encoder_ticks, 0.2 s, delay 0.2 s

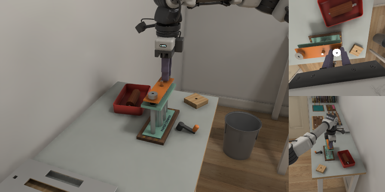R joints 37 110 -85 95 -69 92 45, 741 119 145, 0 0 -100, 26 -97 0, 23. Torso joints 531. Base. Camera 449 726 451, 46 -74 -49, -86 -51 -2
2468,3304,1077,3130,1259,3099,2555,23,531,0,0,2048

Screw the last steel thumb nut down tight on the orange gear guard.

2468,3314,1071,3129,1264,3096,3157,0,532,0,0,2048
